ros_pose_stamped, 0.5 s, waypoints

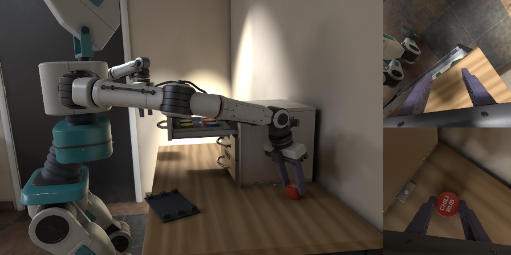R 683 -403 37, 35 8 -93, 22 -98 0, 51. L 330 329 210, 0 0 -100, 70 72 0, 64. Base. Camera 110 -1110 417, 30 93 -20, 95 -31 -4
right_pose: {position: {x: 0.6827, y: -0.4030, z: 0.0366}, orientation: {x: -0.977, y: -0.107, z: -0.183, w: 0.019}}
right_gripper: {position: 0.0508}
left_pose: {position: {x: 0.3301, y: 0.3288, z: 0.2098}, orientation: {x: 0.375, y: 0.927, z: -0.001, w: 0.002}}
left_gripper: {position: 0.0636}
base: {forward: 0.0000, left: 0.0000, turn_left: 0.000}

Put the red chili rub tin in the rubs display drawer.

right_pose: {position: {x: 0.5610, y: -0.3621, z: 0.1851}, orientation: {x: -0.979, y: 0.147, z: -0.131, w: 0.043}}
right_gripper: {position: 0.0448}
